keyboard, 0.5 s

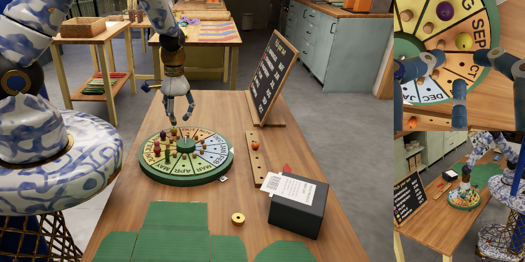R -67 430 836, 1 100 1, 27 -1 96, 36, tips 0 -26 147, 23 13 146, -23 13 147. Base. Camera 527, 0 50 87, 100 0 0

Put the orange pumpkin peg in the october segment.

> d117 r3 s29 e11
